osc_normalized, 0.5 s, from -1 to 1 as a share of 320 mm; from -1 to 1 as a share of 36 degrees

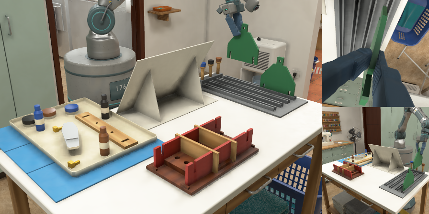R 478 458 1109, 34 -2 -94, 5 100 0, 8. Base. Camera 1409 -1034 1513, -63 66 -41, 72 69 -1

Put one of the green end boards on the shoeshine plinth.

[0.172, -0.324, 0.019, -0.004, -0.001, 0.003, 1.00, 0.000, 0.000, 0.000]
